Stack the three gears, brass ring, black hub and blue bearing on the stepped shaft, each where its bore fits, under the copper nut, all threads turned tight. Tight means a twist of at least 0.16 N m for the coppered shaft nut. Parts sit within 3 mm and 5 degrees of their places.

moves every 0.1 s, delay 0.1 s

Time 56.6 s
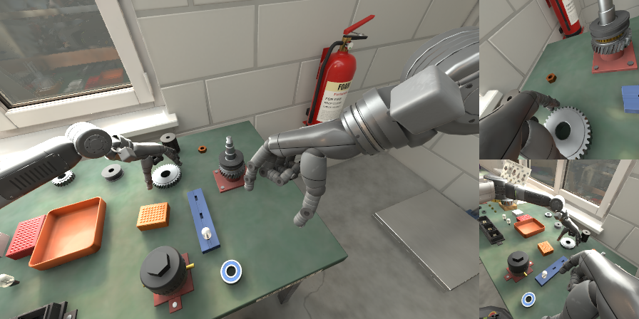C545 R512562292472591469426500567050t515502624i515591625m506543574r490540566l479539560e616537265 L439615352512599492446500416096t515512623i523395625m507394625r490459565l478461559e376564272 E510532

hold
hold
Lt500496501i500505501m500505500
L500498499501499500500
Lt500495501
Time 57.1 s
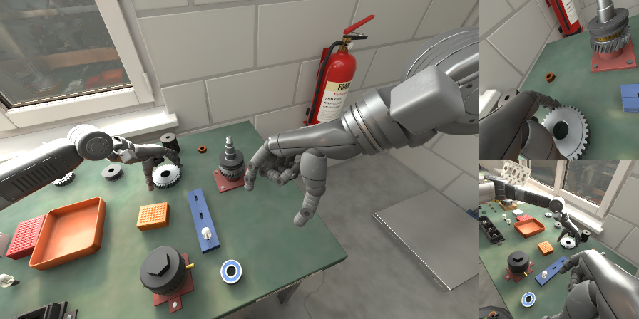C545 R512562292472591469426500567050t515502624i515591625m506543574r490540566l479539560e616537265 L439615352512599493447500415095t515509624i523400626m506398625r490459565l478461559e376564271 E510532

Lt500493501i501497499m500505500
hold
Lt499500500m500505500
Lm500505500
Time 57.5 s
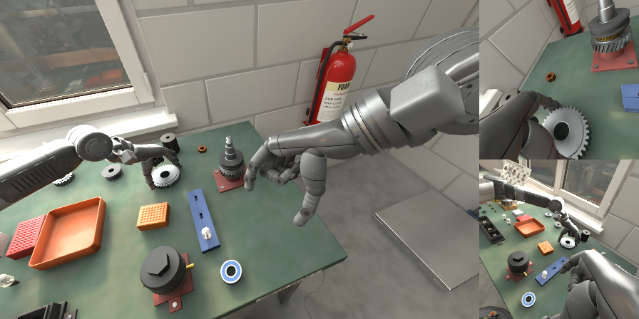C545 R512562292472591469426500567050t515502624i515591625m506543574r490540566l479539560e616537265 L439615352512599493447500415091t515507624i524399626m506403625r490459565l478461559e376563271 E510532

Lt500492501i499500500m500503500
Lt501475502i499508502m500510500r500500498l501499498
Lt501460500i499515503m500517499r500500497
Lt501458498i499518503m500521498l501499497
Lr500500497
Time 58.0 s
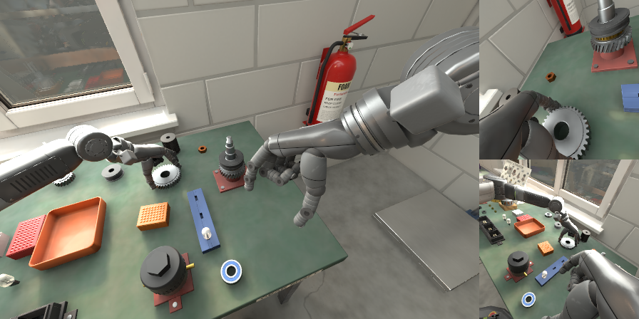C545 R512562292472591469426500567050t515502624i515591625m506543574r490540566l479539560e616537265 L439615352512599493447500415085t515503625i524401626m506404625r490459563l479460557e376563271 E510532

Lr500500497l500500498
Lt502459497l500500498
Lr500500497l500500498
L501499500
Lr500499497l500499498
hold
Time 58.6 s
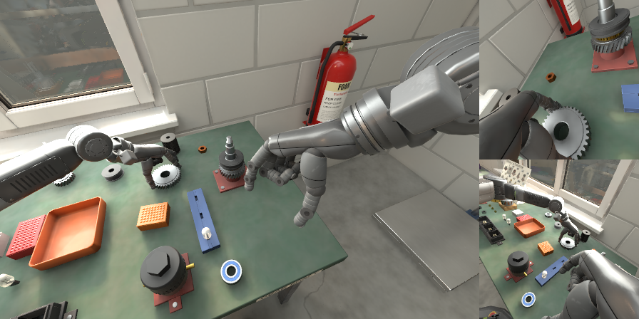C545 R512562292472591469426500567050t515502624i515591625m506543574r490540566l479539560e616537265 L439615353512599493447501415085t514503625i524402627m506404625r490459558l478460553e376564271 E510532

L502499499
Lt503459497r500499498l500499498
hold
L502494499
L503485499499501501500e501494503
L511472499
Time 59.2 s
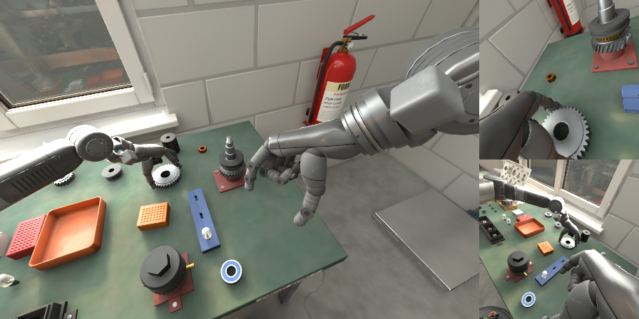C545 R512562292472591468426500567050t515502624i515591625m506543574r490540566l479539560e617537265 L439615352512599493447500415085t514503624i524402627m506404625r490458556l478458551e376563272 E510532

L522459500
L531452499501500500500
L536451499
L538452498
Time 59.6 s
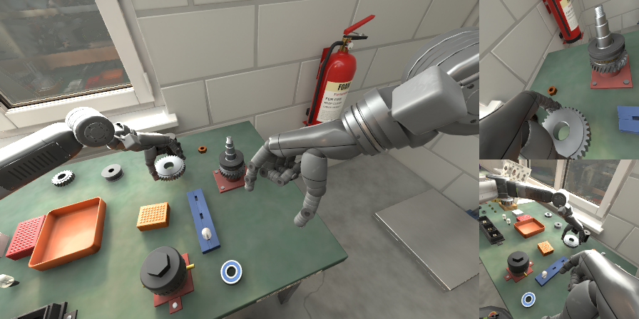C545 R512562292472591469426500567050t515502624i515591625m506543574r490540566l479539560e617537264 L448600352511599493446500416084t514503624i524402627m506404625r490458556l478458551e379560278 E510532

L537454498t504459498r500499500
L535452498e520485525
L534452499e522482525
L537453499e525482526
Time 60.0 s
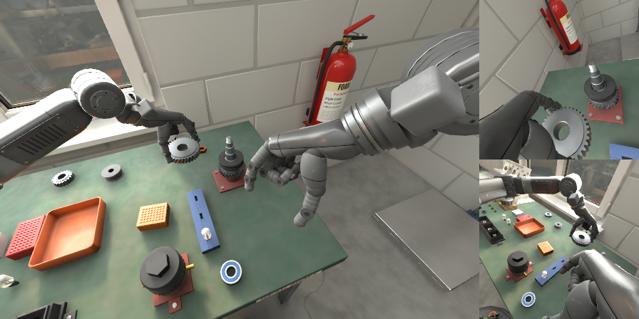C545 R512562292472591468426500567050t515502624i515591625m506543574r490540566l479539560e616537264 L463582352511599493446500416085t515503625i524402627m506404625r490457556l478458551e387555287 E510532

L542460498e530484527
L546471498e533487527
L549484498e534491525
L543498498e528496519
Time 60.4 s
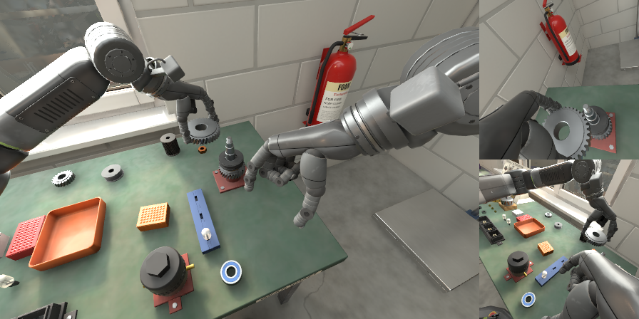C545 R512562292472591469426500567050t515502624i515591625m506543574r490540566l479539560e616537265 L480569352511599493446500416085t515503625i524402627m506404625r490457556l478458551e400549298 E510532

L533503498
L519502498
L507500498
L501498499
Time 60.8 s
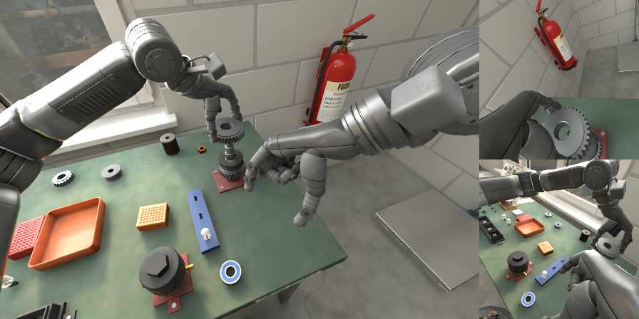C545 R512562292472591469426500567050t515502624i515591625m506543574r490540566l479539560e616537264 L492571351511599493446500416084t515503625i524402627m506404625r490457556l478458551e406549302 E510532

hold
hold
L499503500
L499511501
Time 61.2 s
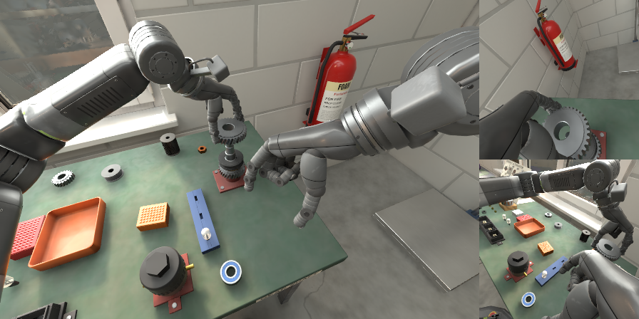C545 R512562292472591469426500567050t515502624i515591625m506543574r490540566l479539560e616537264 L492571351511599493446500416085t515503625i524402627m506404625r490457556l478458551e406550302 E510532

L499521501
L499524500
L500523499
L500517498
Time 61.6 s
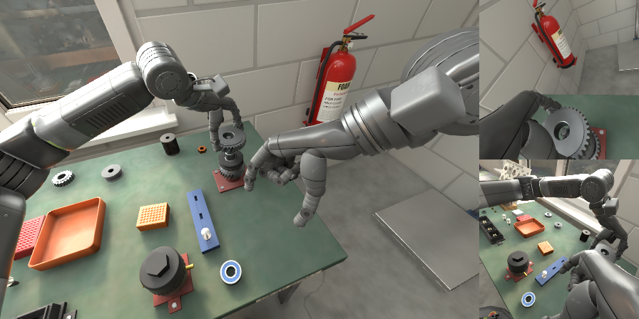C545 R512562292472591469426500567050t515502624i515591625m506543574r490540566l479539560e616537264 L491583352511599493446500416084t515503625i524402627m506404625r490457556l478458551e404555301 E510532

L500511498
L500508499
L500508499
L500511499
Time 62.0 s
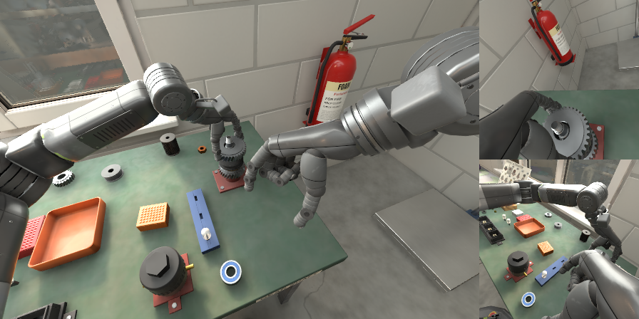C545 R512562292472591469426500567050t515502624i515591625m506543574r490540566l479539560e616537264 L492587352512599493446500416084t516503625i524402627m506405626r490457556l478458551e404558301 E510532

L500512499t501458497i498515502
L500506500
L500501499e500499500
Le500498500
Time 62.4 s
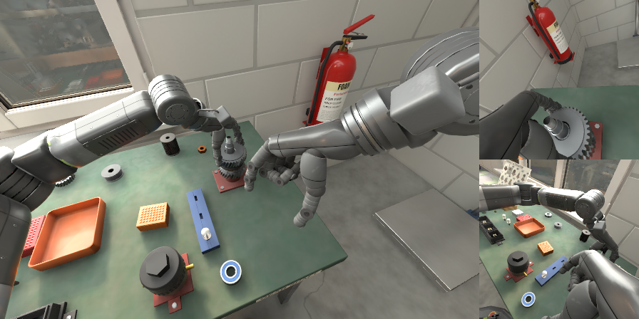C545 R512562292472591469426500567050t515502624i515591625m506543574r490540566l479539560e616537265 L492592352512599493446500416084t516503625i524402627m506405626r490457556l478458551e403559300 E510532

L500499500
hold
hold
L500501500t500479502i499507502m500510500
Lt500501500i500499500m500501500
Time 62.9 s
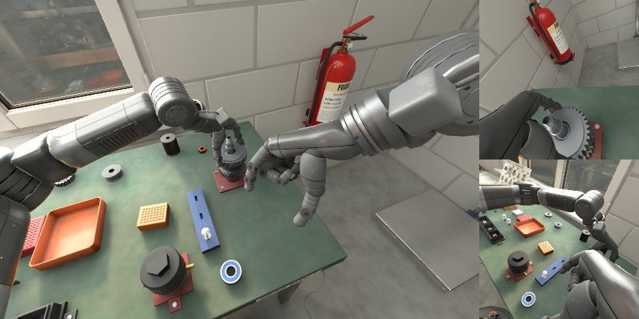C545 R512562292472591469426500567050t515502624i515591625m506543574r490540566l479539560e616537265 L492592352512599493446501416084t516503625i524402627m506405626r490457556l478458551e403560300 E510532

Lm500499500
Lt500501500i500498499m500498500
Lm500497500
Lt500501500m500497500
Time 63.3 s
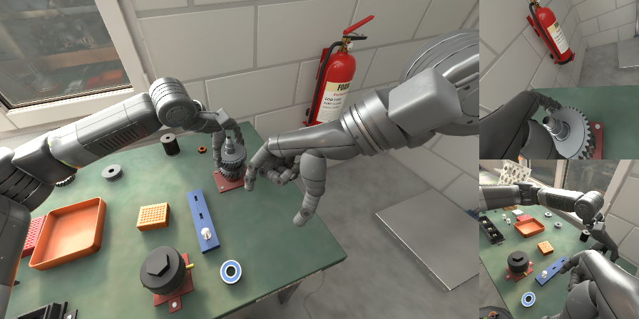C545 R512562292472591469426500567050t515502624i515591625m506543574r490540566l479539560e616537265 L492592353512599493446500416090t516508624i524402627m506403626r490457556l478458551e403560300 E510532

Lt500505499i500495499m500491500r500502503l500501503
Lt500505499i500492498r500503504
Li500490497r500502506l501502506
L499500498t500501500i500494498
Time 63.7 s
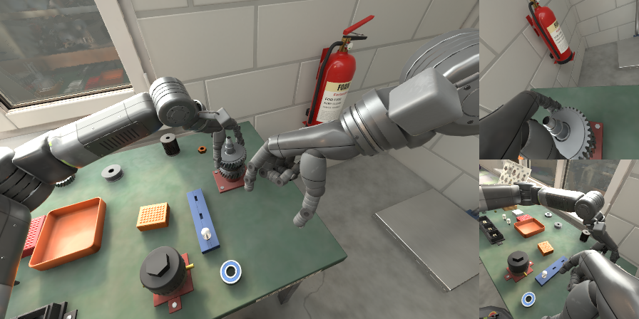C545 R512562292472591469426500567050t515502624i515591625m506543574r490540566l479539560e616537265 L492593352511599493446500416096t515512623i524397625m506395626r490459559l478460553e403560300 E510532

Ll500500503
Li500501500r500500502l500500502
L500498499r500500502l500500502
Ll501501502
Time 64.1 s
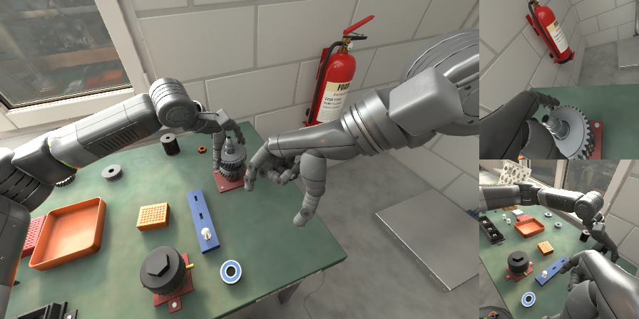C545 R512562292472591469426500567050t515502624i515591625m506543574r490540566l479539560e616537265 L491593352511599493446500416096t516513623i524395624m506394626r490460564l478461558e403560300 E510532

Lr500500502
L498493499r500500502
L496484500
L485480500500499500500
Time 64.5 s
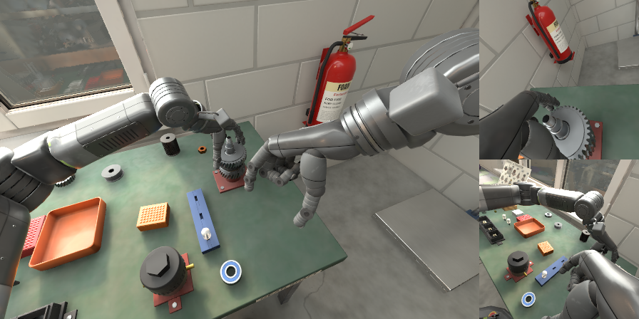C545 R512562292472591469426500567050t515502624i515591625m506543574r490540566l479539560e616537265 L491591352511599493446500416096t516513623i524394624m506394626r490460566l479461559e403559300 E510532

L467484500500498500500
L452491500500497500500
L444499500500496500500e465498472
L442502499500496500500e465498469
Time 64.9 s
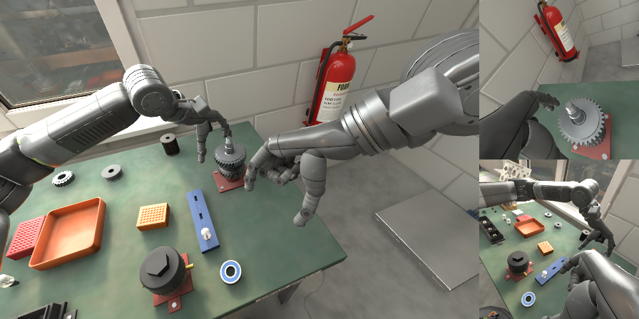C545 R512562292472591469426500567050t515502624i515591625m506543574r490540566l479539560e616537265 L473587353512599493450500414096t516513623i524394624m506394626r490460566l479461559e392557292 E510532

R500499499 L443503499500496500500e468499468
L443503499500495500500e472500468
L443503499500495500500e475499468
L443503499500496500500e479498470
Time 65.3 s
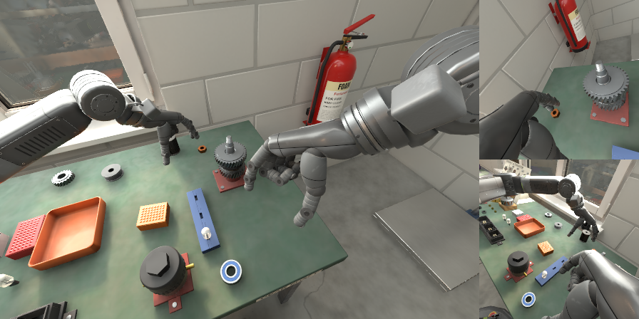C545 R512562292472591469426500567050t515502624i515591625m506543574r490540566l479539560e616537265 L450588353512599494456500410096t516513623i524394624m506394626r490460566l479461559e379556278 E510532

L443503500500496500500
L444503500500496500500
L444503499500496500500
L443503499500496500500
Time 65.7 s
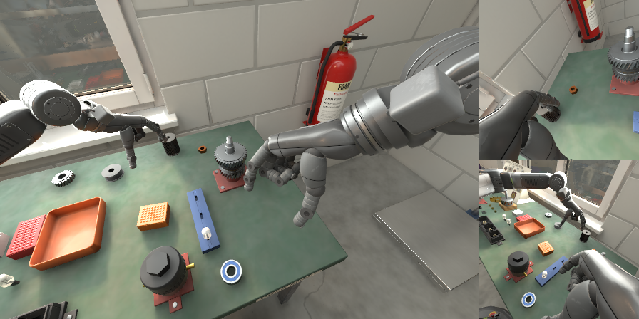C545 R512562292472591469426500567050t515502624i515591625m506543574r490540566l479539560e616537265 L429590353513599495460500408096t516513623i524394624m506394626r490460566l479461559e372556266 E510532

L442503499500496501500
L443503499500496501500
L443502499500496500500
L443503499500495500500
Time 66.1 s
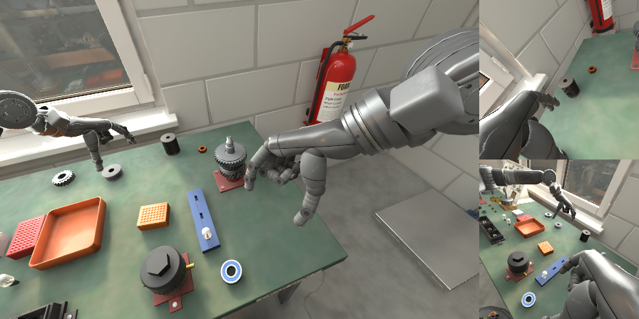C545 R512562292472591469426500567050t515502624i515591625m506543574r490540566l479539560e617537265 L403592353513599495466500406096t516513623i524394624m506394626r490460566l479461559e369555258 E510532

L443503499500495500500
L444502499500496501500
L443502499500496501500
L444503499500496500500
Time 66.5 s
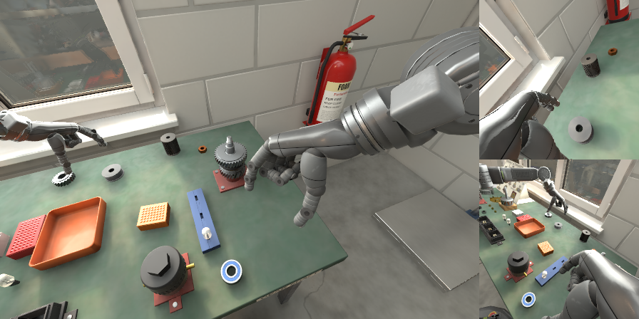C545 R512562292472591469426500568050t515502624i515591625m506543574r490540566l479539560e617537265 L382593353513599496471500404096t516513623i524394624m506394626r490460566l479461559e368554256 E510532

L444504499500496500500
L448508499500496501500
L455517499500496501500e505503513
L468523499e505504511
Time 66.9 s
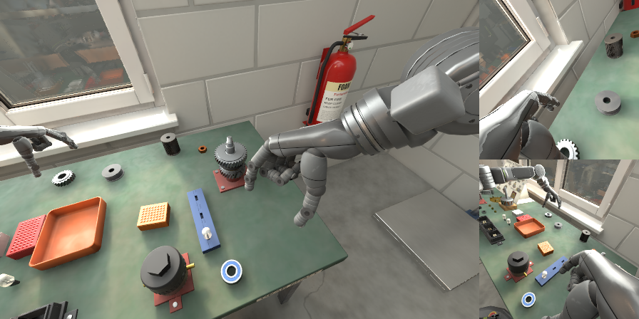C545 R512562292472591469426500568050t515502624i515591625m506543574r490540566l479539560e617537265 L359597353514599497477500403096t516513623i524394624m506394626r490460566l479461559e370556260 E510532

L484523498e503504505
L496517498
L501507499
hold
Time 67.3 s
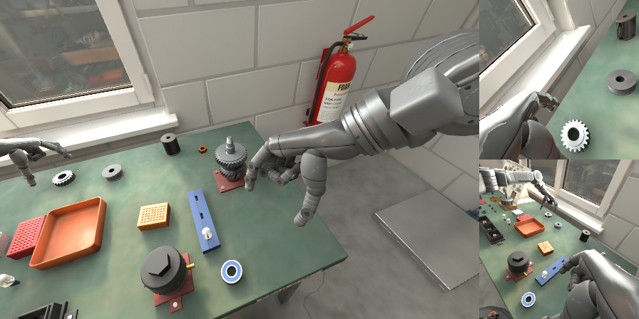C545 R512562292472591469426500567050t515502624i515591625m506543574r490540566l479539560e617537265 L353606353514599497478500402096t516513623i524394624m506394626r490460566l479461559e370557261 E510532

L502498499500499500500
hold
hold
hold
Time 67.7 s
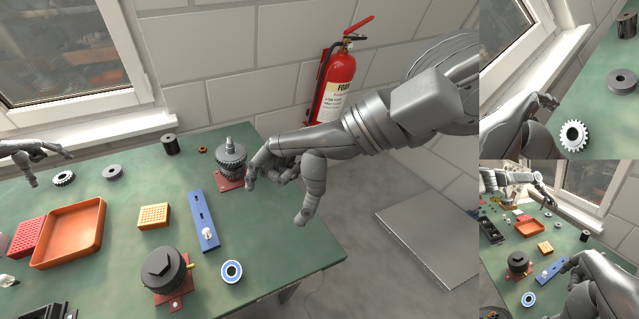C545 R512562292472591469426500567050t515502624i515591625m506543574r490540566l479539560e617537265 L353606353514599497479500402096t516513623i524394624m506394626r490460566l479461559e370557261 E510532

hold
L501498499
L502497500
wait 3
L502505498t500495501i500507501m500502499
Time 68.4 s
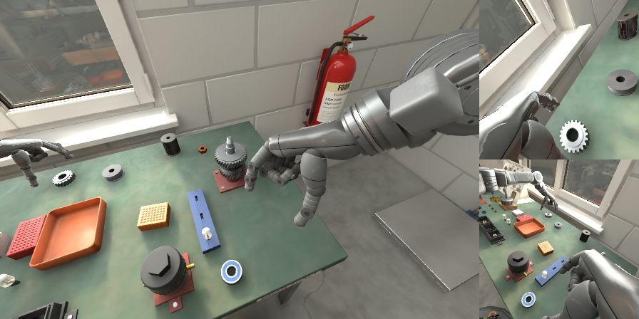C545 R512562292472591469426500567050t515502624i515591625m506543574r490540566l479539560e617537265 L353605353514599497479500402096t516513623i524394624m506394626r490460566l479461559e370557261 E510532

L503512498t499490502i500513502m500508500
L503517497500501501500t500486501i500515501m500512500
L503517498t500488501i500506500m500513500
L503515498t500492500i500504500m500505500
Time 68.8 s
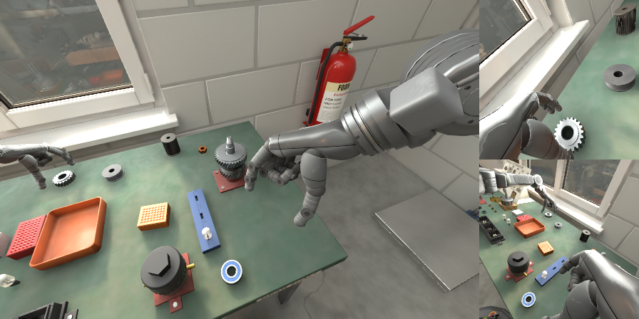C545 R512562292472591469426500567050t515502624i515591625m506543574r490540566l479539560e617537265 L354613353513599497478500402075t515498627i524409625m506407625r490460566l479461559e370558260 E510532

L503511499m500505500
L502505499t500501498i500501500m500501500
Lt500497501i500506500m500508500r500500499
Lt500499500i500501500m500501500r499500500
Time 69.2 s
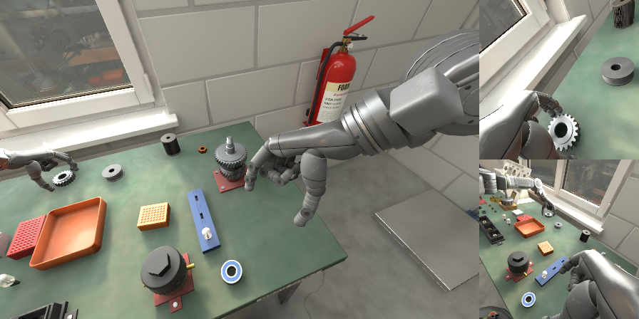C545 R512562292472591469426500567050t515502624i515591625m506543574r490540566l479539560e617537265 L355615353513599497478500402068t515496625i524413626m506412625r490460566l479461559e370559260 E510532

Lt500491500i500503500m500504500r500500499
Lt500503499i500498500m500498500r500500501
Lt500499499i500504500m500504500
Lt500498500i500504500m500505500
L501498499501499500500t500496500
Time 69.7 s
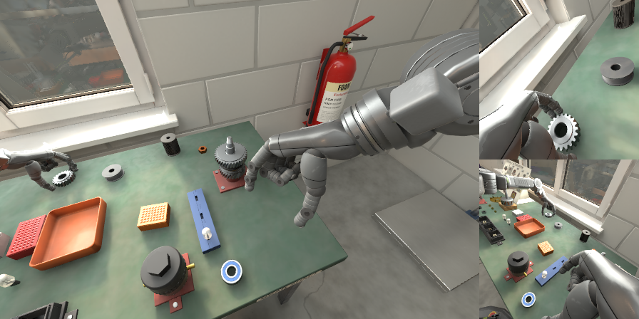C545 R512562292472591469426500567050t515502624i515591625m506543574r490540566l479539560e617537265 L355615353513599497478500402063t515493624i524415626m506415625r490460566l479461559e370559260 E510532

Lt500495500i500504500m500505500
L500499499500500500500t500496500i500505500m500505500
Lt500496500m500505500
L501498499t500496500i500501500m501500500
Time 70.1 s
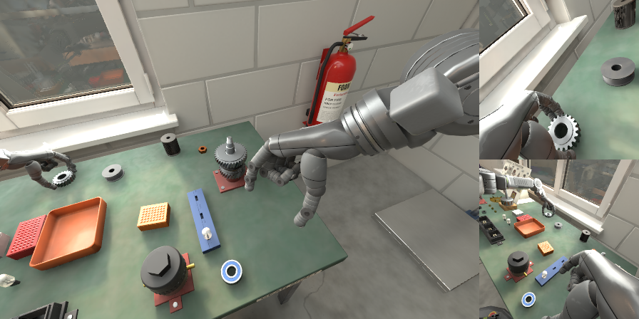C545 R512562292472591469426500567050t515502624i515591625m506543574r490540566l479539560e617537265 L355615353513599497479500402054t515489625i524419626m506420626r490460566l479461559e370559260 E510532

Lt500487499i500506500m500506499r500500499l500500499
Lt502472495i499513498m500513497r500500497l500500498
Lt503461489i498520496m499519494l501500497
Lt503463490r500500497
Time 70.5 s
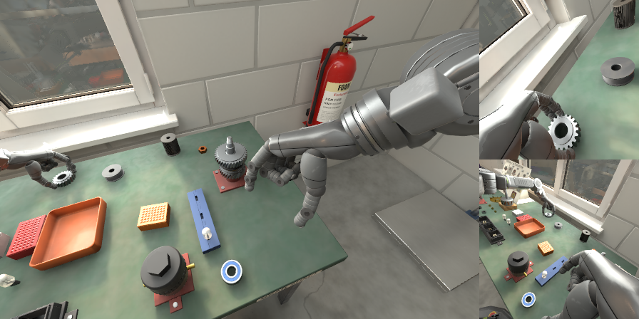C545 R512562292472591469426500567050t515502624i515591625m506543574r490540566l479539560e617537265 L355615353513599497478500402050t515486624i524420625m506421625r490460564l479461558e370559260 E510532

Lt503461489i498521496m500521494r500500497l501499497
Lr500500497
L501497499m500520494r500500497l500500498
L503488499t503461488r500500497l500500498
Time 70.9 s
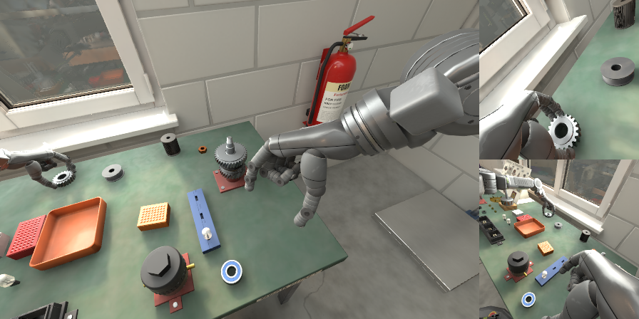C545 R512562292472591469426500567050t515502624i515591625m506543574r490540566l479539560e617537265 L355615353513599497478500402050t515486625i524421625m506421625r490460560l479461554e370559260 E510532

L507478499500501500500
L520468499501502500500r500499497l500499498
L534465498500503500500
L545464498500503500500
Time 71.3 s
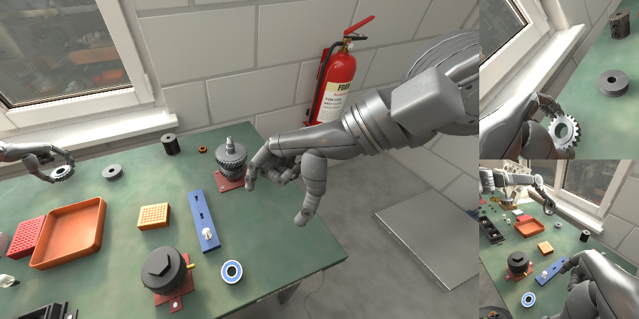C545 R512562292472591469426500567050t515502624i515591625m506543574r490540566l479539560e617537265 L362605353513599497476500403050t515486625i524421625m506421625r490459558l479460552e369556257 E510532

L549466498500504500500
L551468499500504500500r499499499l500499499
L552469499500504500500
L553470498500504499500
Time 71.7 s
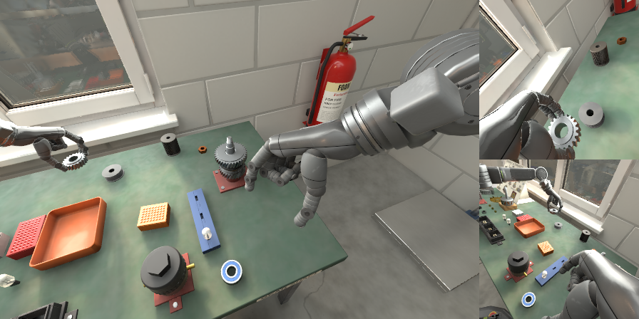C545 R512562292472591469426500567050t515502624i515591625m506543574r490540566l479539560e617537265 L385591352512599496470500404050t515486624i524421625m506421625r490458556l478459551e368554255 E510532

L553471498500504499500r500498499
L553472498500504500500
L553473499500504500500e505498516
L554474499500504500500
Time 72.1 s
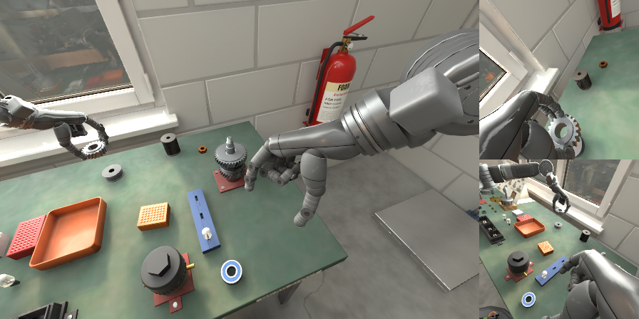C545 R512562292472591469426500567050t515502624i515591625m506543574r490540566l479539560e617537265 L407581352512599495465500406050t515486624i524421625m506421625r490457556l478459551e369554259 E510532

L555474499500504500500
L555477498500504500500
L556477498500504499500
L556480498500504499500
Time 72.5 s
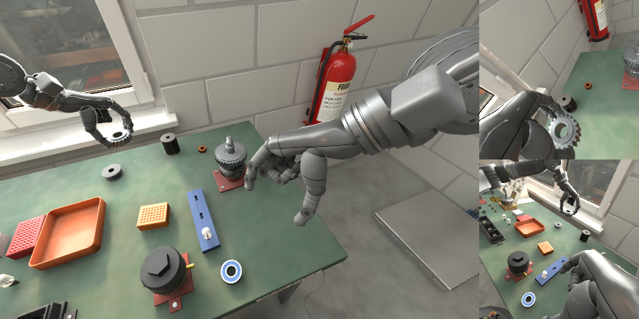C545 R512562292472591469426500567050t515502624i515591625m506543574r490540566l479539560e617537265 L429572352513599494460500408050t515486624i524421625m506421625r490457556l478459551e374553269 E510532

L556483498500505500500
L558487498500505500500e520495530
L559490498500504500500
L558493498501504500500
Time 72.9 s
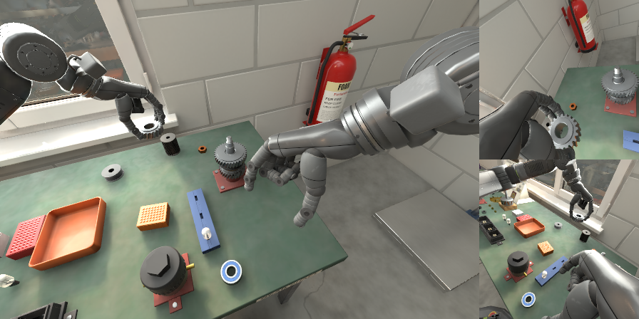C545 R512562292472591469426500567050t515502624i515591625m506543574r490540566l479539560e616537265 L452568351512599494454500411050t515486624i524421625m506421625r490457556l478459551e382552282 E510532

L559497498500504499500
L559499499500504499500
L558502499500504500500
L556504498501504500500e532497526
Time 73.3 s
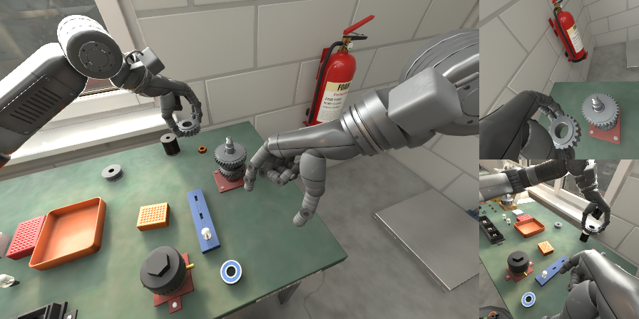C545 R512562292472591469426500567050t515502624i515591625m506543574r490540566l479539560e616537265 L476569351512599493449500414050t515486624i524421625m506421625r490457556l478459551e394551294 E510532

L552505498501503500500
L540504498500503500500
L529503498
L514501499
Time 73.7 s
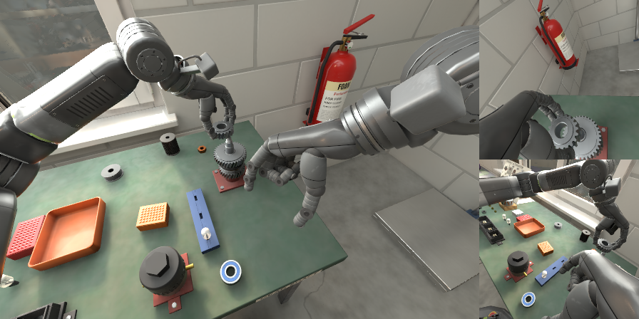C545 R512562292472591469426500567050t515502624i515591625m506543574r490540566l479539560e616537265 L490571351511599492446499416050t515486624i524421625m506421625r490457556l478459551e405551302 E510532

L505499499
hold
hold
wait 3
L499498499
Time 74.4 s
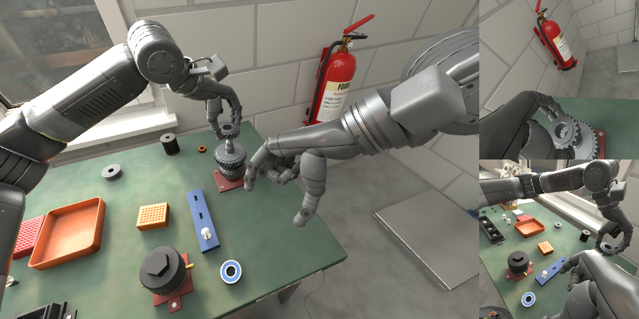C545 R512562292472591469426500567050t515502624i515591625m506543574r490540566l479539560e616537265 L492571351511599492446500416050t515486624i524421625m506421625r490457556l478459551e406551302 E510532

hold
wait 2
L500504501
L500510502
L499514502
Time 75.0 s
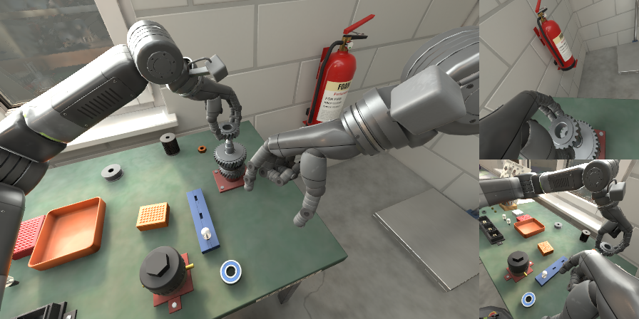C545 R512562292472591469426500567050t515502624i515591625m506543574r490540566l479539560e616537265 L491573351511599492446500416050t515486624i524421625m506421625r490457556l478459551e406552302 E510532

L500513500
L500512499
L500512499
L500510499
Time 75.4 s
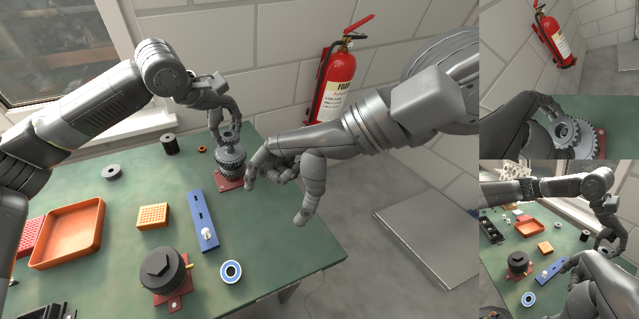C545 R512562292472591469426500567050t515502624i515591625m506543574r490540566l479539560e616537265 L491579352511599492446500416050t515486624i524421625m506421625r490457556l478459551e405555301 E510532

L500509499
L500509499
L500511499
L500511499
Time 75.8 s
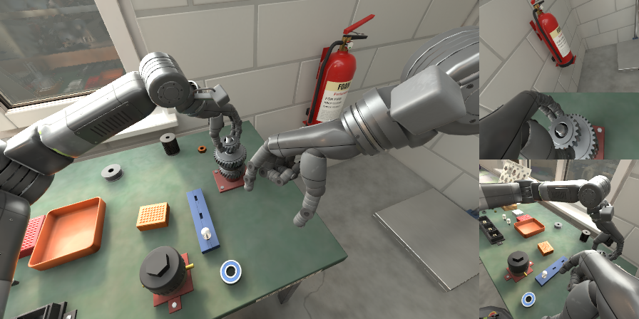C545 R512562292472591469426500567050t515502624i515591625m506543574r490540566l479539560e616537265 L491583352511599492446500416050t516486624i524421625m506421625r490457556l478459551e404557301 E510532

L500509499e498502499
L500504500
hold
hold
